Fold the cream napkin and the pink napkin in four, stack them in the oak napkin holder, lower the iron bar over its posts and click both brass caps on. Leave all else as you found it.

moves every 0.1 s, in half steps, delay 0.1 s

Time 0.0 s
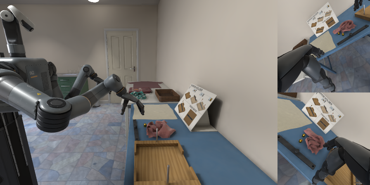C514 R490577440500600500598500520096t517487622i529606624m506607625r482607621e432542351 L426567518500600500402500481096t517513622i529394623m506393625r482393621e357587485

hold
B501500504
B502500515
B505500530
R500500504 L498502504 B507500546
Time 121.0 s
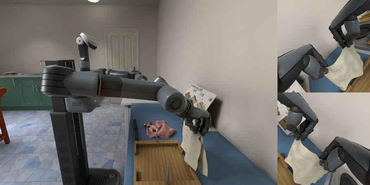C514 R560571374524596514590472532000t515534622i524548624m506552623r487548621e439514352 L559571403525596488408527528000t516468622i523454623m506449623r487452621e494533503

R425548486 L425550486
R429554488 L427554486e498524502
R431558492 L429556492e498522504
R430556498500500500500 L430556498500500498500e498522502
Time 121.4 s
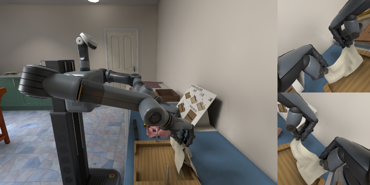C514 R544581371525596514590472532000t515534622i524548624m506552623r487548621e426514349 L543581400526596487408528528000t516468622i523454623m506449623r487452621e494539504

R428556502 L430556502
R430556504502500498500 L432556502
R434558501 L434558501
R442556501 L440554499500500500500
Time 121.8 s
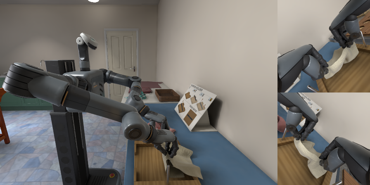C514 R529594371526596514590471532000t515534622i524548624m506552623r487548621e417513349 L529593400527595487409530528000t516468622i523454623m506449623r487452621e493545504

R450552499500500500500 L448550499498500498500e492522492
R454548498 L452550500
R456546498502498498500 L456548500
R462540498e492512498 L462540500e491520490
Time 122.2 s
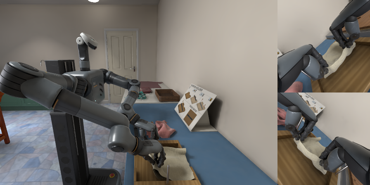C514 R517605371527595514590470531000t515534622i524548624m506552623r487548621e413513350 L517605400528595486409531528000t516468622i523454623m506449623r487452621e491551503

R474528497e498504496 L470530498502500498500
R482520499500500500500e498502496 L482520499500500498500
R488514503e496510498
R496504502 L498502500
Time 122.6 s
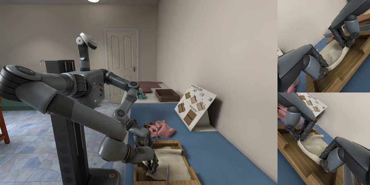C514 R511612371528595515590469532000t515534622i524548624m506552623r487548621e411516349 L510612399529595486409532528000t516468622i523454623m506449623r487452621e490554501

L500500500
hold
hold
hold
